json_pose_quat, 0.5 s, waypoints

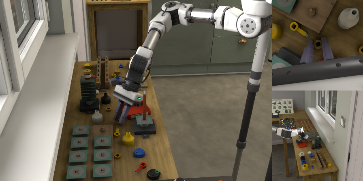R 772 136 22, 38 32 -87, 64 -77 0, 20. Base. Camera 795 1219 737, -7 -87 -48, -100 8 0
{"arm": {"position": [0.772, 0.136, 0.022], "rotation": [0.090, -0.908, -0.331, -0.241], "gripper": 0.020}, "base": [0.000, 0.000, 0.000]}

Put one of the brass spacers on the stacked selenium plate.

{"arm": {"position": [0.733, 0.128, 0.139], "rotation": [0.042, -0.954, -0.155, -0.254], "gripper": 0.011}}
